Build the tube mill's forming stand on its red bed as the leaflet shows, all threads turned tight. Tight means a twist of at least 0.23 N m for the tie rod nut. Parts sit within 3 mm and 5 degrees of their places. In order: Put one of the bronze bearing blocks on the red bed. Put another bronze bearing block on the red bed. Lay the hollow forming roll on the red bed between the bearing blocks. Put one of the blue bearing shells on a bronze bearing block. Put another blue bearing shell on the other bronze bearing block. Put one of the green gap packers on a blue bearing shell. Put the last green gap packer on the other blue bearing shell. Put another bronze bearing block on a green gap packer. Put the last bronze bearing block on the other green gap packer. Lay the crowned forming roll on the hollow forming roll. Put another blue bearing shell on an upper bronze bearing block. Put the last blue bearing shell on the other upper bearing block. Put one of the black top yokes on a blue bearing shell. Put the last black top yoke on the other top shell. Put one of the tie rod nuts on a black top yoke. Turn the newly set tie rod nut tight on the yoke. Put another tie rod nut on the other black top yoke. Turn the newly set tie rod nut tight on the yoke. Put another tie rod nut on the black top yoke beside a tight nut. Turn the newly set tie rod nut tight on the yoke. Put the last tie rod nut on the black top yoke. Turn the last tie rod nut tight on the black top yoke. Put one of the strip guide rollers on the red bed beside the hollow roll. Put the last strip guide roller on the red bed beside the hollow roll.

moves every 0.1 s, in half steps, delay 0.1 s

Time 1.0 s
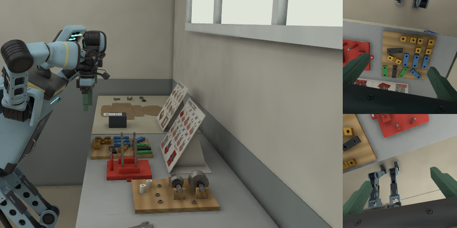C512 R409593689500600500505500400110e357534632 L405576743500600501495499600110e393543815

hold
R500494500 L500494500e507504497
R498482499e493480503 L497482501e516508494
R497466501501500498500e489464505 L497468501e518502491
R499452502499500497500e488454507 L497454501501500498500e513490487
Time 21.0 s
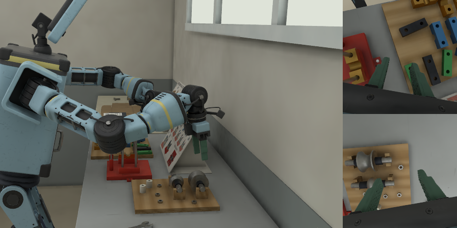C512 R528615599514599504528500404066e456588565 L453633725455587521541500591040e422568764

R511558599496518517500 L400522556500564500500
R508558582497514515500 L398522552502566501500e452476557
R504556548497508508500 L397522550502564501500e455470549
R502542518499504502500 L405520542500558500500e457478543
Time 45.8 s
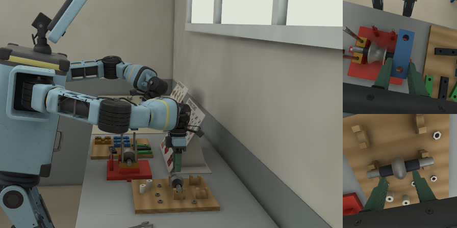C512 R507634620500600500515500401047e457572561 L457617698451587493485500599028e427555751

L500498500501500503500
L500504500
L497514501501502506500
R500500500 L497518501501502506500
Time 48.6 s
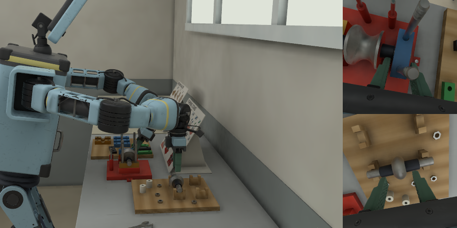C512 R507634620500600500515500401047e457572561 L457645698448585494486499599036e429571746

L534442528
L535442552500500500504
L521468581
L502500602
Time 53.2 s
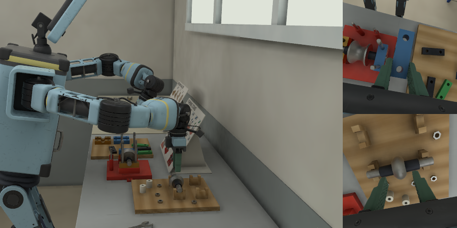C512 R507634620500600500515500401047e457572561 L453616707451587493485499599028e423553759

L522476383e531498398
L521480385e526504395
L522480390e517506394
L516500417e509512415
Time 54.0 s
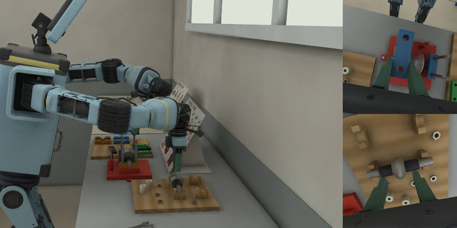C512 R507634620500600500515500401047e457572561 L461614667450587493486499599028e432556722

L500506500
hold
hold
hold
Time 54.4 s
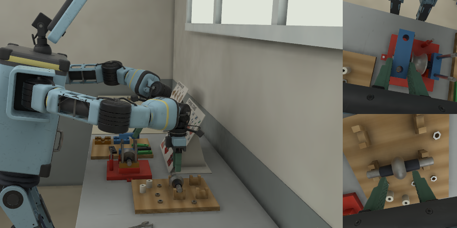C512 R507634620500600500515500401047e457572561 L462617667451587493486500599028e432558722

hold
L501508503
L501518503
L501522503
L500520500
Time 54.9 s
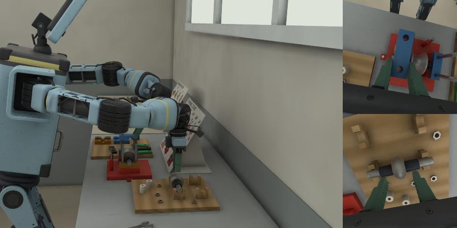C512 R507634620500600500515500401047e457572561 L462620667451587493486499599028e432560722

L500510500
L500502500
hold
hold
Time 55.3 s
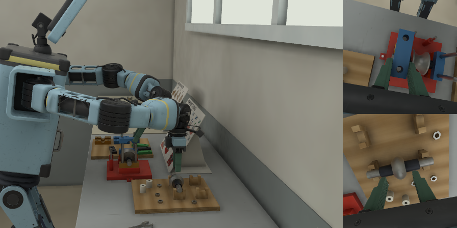C512 R507634620500600500515500401047e457572561 L462622667451587493486500599028e433561722

L500522500
L500544500
L500562500
L500566500
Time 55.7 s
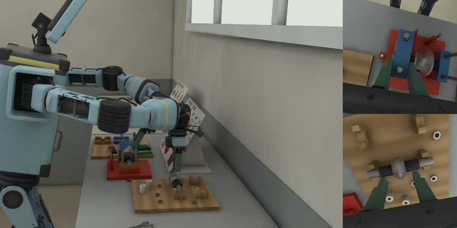C512 R507635620500600500515500401047e457572561 L462629667450587493486500599028e433564721

L500562500
L500550500
L500538500
L498526499
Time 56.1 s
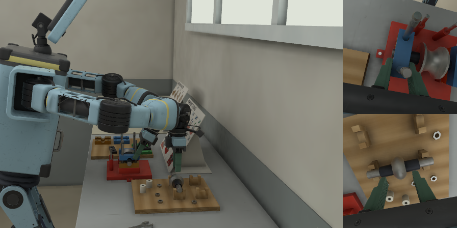C512 R507634620500600500515500401047e457572561 L462642667450587493486500599028e432573718

L500512500
hold
L499502502
hold
hold
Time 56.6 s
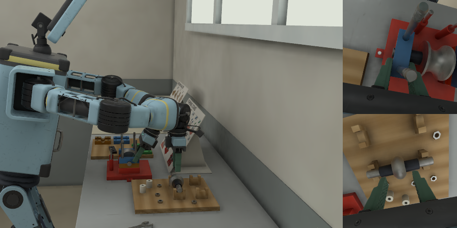C512 R507634620500600500515500401047e457572561 L462644667451587493486500599028e432575717

L499504502500500500510
L499504502500500500508
hold
L500498500
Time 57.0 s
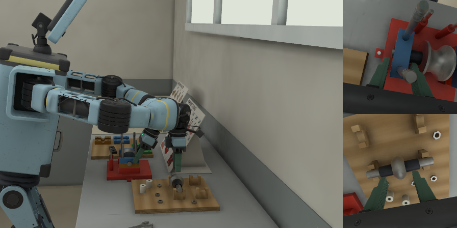C512 R507635620500600500515500401047e457572561 L462645667451587493486500599036e432575718

L503494499
L515472503
L528450509
L536440533499498497500
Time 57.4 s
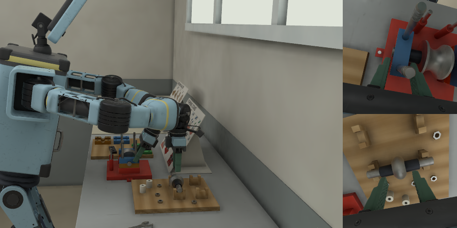C512 R507634620500600500515500401047e457572561 L463642668451587493486500599036e432574717

L533446563501498496504
L520476597502498494500e502464580
L500510615500498493500e495474609
L493524623501498491500e486484618
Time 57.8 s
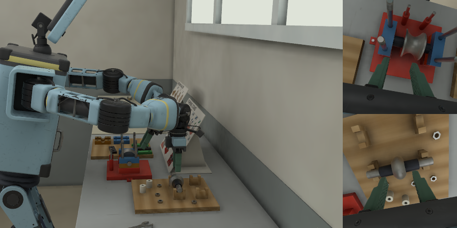C512 R507634620500600500515500401047e457572561 L469632681454588493485500599040e432566726

L493524623502498489500e479490608
L491524622501498491500e471492601
L491522622501498491500
L491528622503498492500
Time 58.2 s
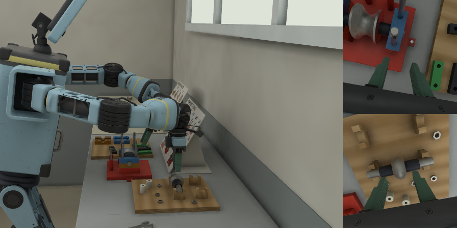C512 R507634620500600500515500401047e457572561 L467637708460592493483500599040e428563751

L495526616503498492500
L495534580502498494500
L496542543502498497500
L498528513
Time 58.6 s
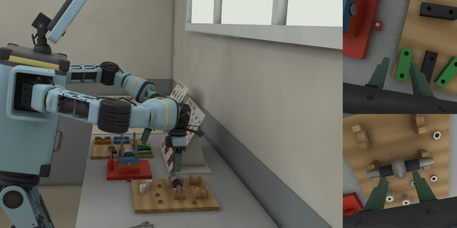C512 R507634620500600500515500401047e457572561 L466644731466594493481500598040e420565766

L501510503
hold
L500500500
L502502501
L503518502
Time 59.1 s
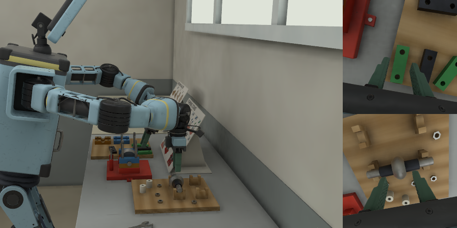C512 R507634620500600500515500401047e457572561 L465648733466594494481500598040e420567767

L504536505498498499500
L503542507
L502536504500498500500
L500522500
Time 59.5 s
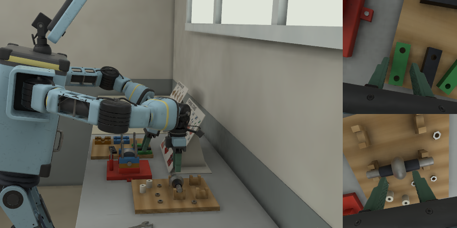C512 R507635620500600500515500401047e457572561 L466654734467594493480500598040e420571766

hold
hold
L500500500500500500476
hold
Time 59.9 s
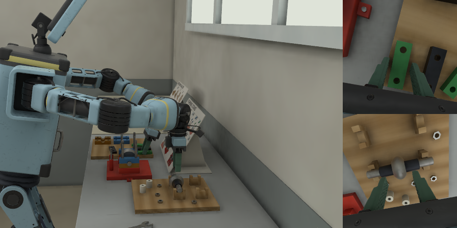C512 R507634620500600500515500401047e457572561 L466657734467594493479500598040e420573765

hold
hold
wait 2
L500470500e498474506
L499436497
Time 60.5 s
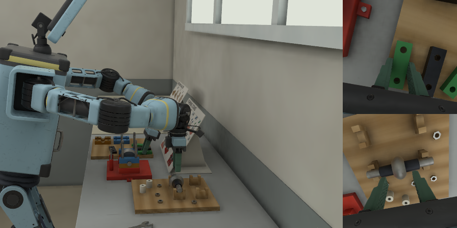C512 R507634620500600500515500401047e457572561 L466657734466594493479500598028e421573765

L498402489
L491386477
L485386457500502500500
L477400434500504500500e498438492
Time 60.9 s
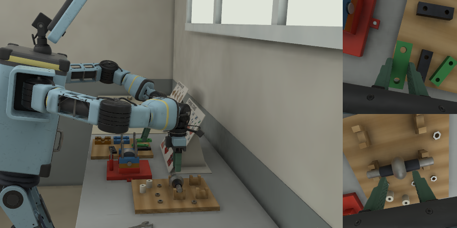C512 R507634620500600500515500401047e457572561 L465638732467594493479500598028e419561768

L468422411499504502500e507448478
L462440398499506502500e514460468
L458456393e518474462
L463464401500504500500e517476456
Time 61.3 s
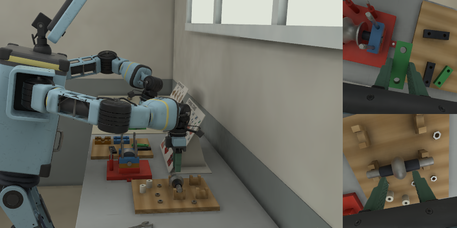C512 R507635620500600500515500401047e457572561 L459620714466594494483500599028e420549765

L474488427e514488464
L484510458499502502500e512504479
L494514484e507508493
hold
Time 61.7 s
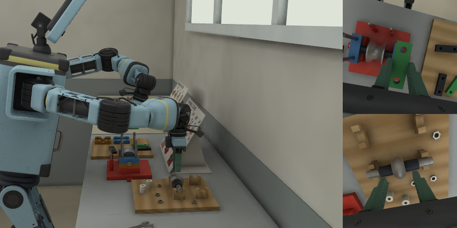C512 R507635620500600500515500401047e457572561 L452617698466594495485499599028e423547757

hold
hold
L497508501
L496516499
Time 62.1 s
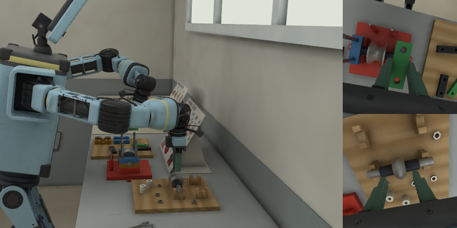C512 R507634620500600500515500401047e457572561 L452618697466594495485500599028e423547757

L496518499
L500514500
L500514500
L500514500
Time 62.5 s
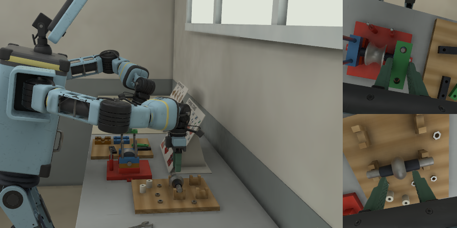C512 R507634620500600500515500401047e457572561 L452621697466594495485500599028e424549757

L500508500
hold
hold
L500526500
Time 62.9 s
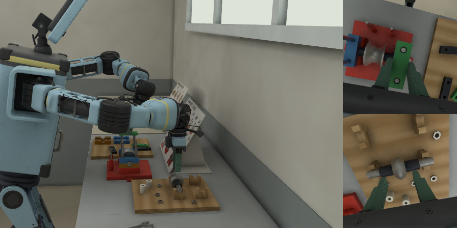C512 R507634620500600500515500401047e457572561 L452623697466594495485500599028e424550757

L500552500
L500564500
L500562500
L499548502e504522493
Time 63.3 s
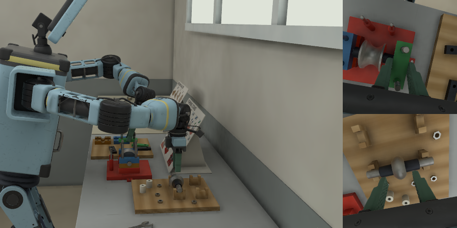C512 R507635620500600500515500401047e457572561 L452633697466594495485500599028e425556756

L500532500
L500514500
hold
hold
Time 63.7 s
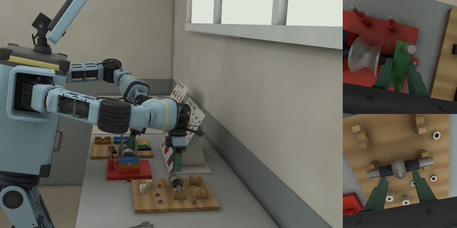C512 R507634620500600500515500401047e457572561 L452640697466594495485500599028e426559755

hold
L500504500500500500510
L500504500500500500509
hold
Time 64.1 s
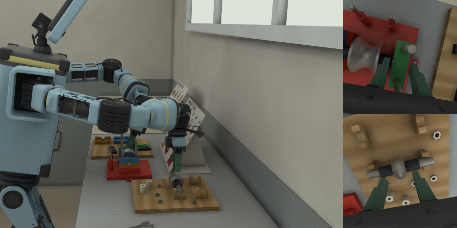C512 R507635620500600500515500401047e457572561 L452641697466594495485500599038e426560755

hold
L504484501
L513458502
L526430508
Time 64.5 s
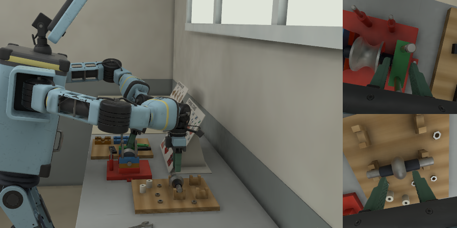C512 R507634620500600500515500401047e457572561 L452638697466594495485500599037e426559755

L537406517501502498500
L536412543501508496504e487452513
L531444580501514496500e478464533
L520486604502516494500
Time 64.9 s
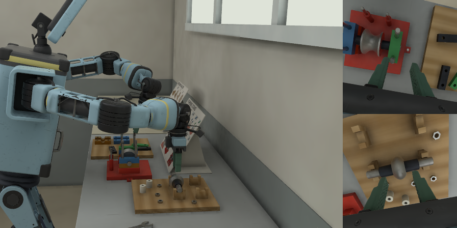C512 R507634620500600500515500401047e457572561 L460620704468595497490500599041e424550757

L509524614501518491500
L501546614501520491500
L496554610500520493500
L496556610501520491500e461520556
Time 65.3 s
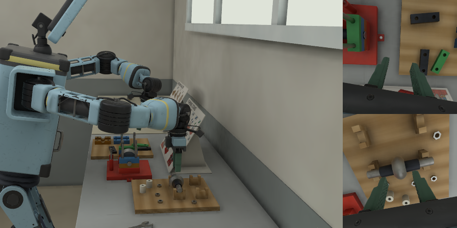C512 R507634620500600500515500401047e457572561 L461626729473596501504500600041e417551770

L497556609501518491500e460518550
L497556609500518493500e460524546
L496556608500518493500e461528544
L497554587500516493500e469526532
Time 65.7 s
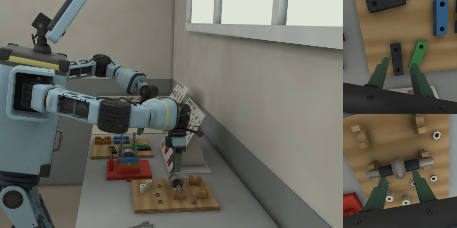C512 R507634620500600500515500401047e457572561 L461638753480598503518500598041e408557781

L498558554501510496500
L501540524
L500520507
hold
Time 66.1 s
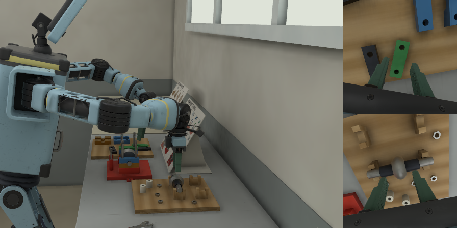C512 R507634620500600500515500401047e457572561 L460649763482598504524500597041e404562785

L500500500
hold
L498510499498500499500
L498526496
L497538498
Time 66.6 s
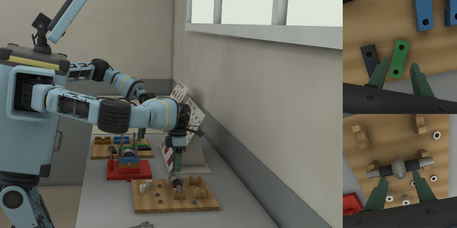C512 R507634620500600500515500401047e457572561 L460650763483598504524500597041e404563786

L500540500
L500528500
L500512500
L500502500
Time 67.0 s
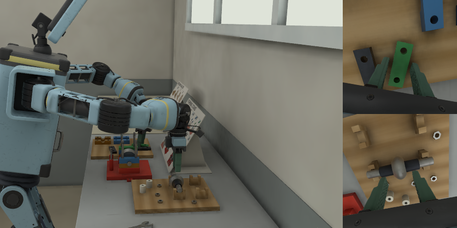C512 R507635620500600500515500401047e457572561 L460657763483598504524500597041e405567785

hold
L500500500500500500475
hold
L500500500
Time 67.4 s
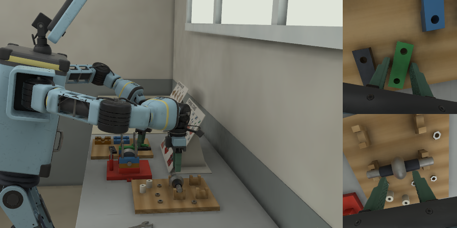C512 R507634620500600500515500401047e457572561 L460658763483598504524500597031e405568784

hold
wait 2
L501472496
L504444486500498500500
L518432452501494498500
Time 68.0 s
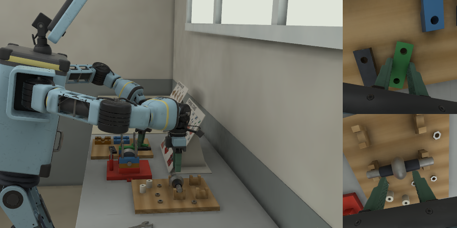C512 R507635620500600500515500401047e457572561 L460656763483598504524500597028e405567785

L528438415500490500500e535466466
L534448395500488500500e548472450
L537458390500488500500e549482441
L536462387497488501500e551486433
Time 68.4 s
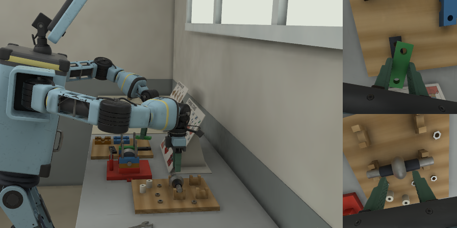C512 R507634620500600500515500401047e457572561 L465642747483599503518500598028e411560779

L535460386497488501500
L532462387500488500500
L529460385500486500500
L520462383500486500500
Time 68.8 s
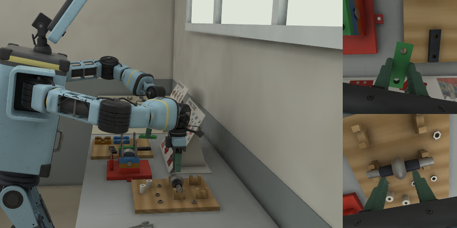C512 R507634620500600500515500401047e457572561 L473634722483599501508500600028e422557763

L512462383500486500500
L499458382498486499500e523478426
L481460387498488499500e514474435
L458462393500488500500e509474451
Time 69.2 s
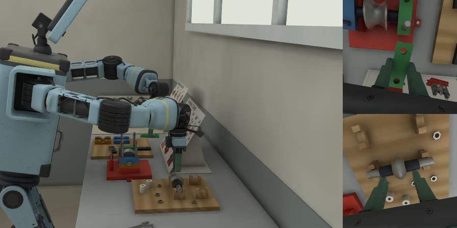C512 R507634620500600500515500401047e457572561 L476625696483598500497500600028e429554746

L440466403500488500500e503472463
L430470410499490502500e500470471
L434470422497492501500
L449496447499494502500
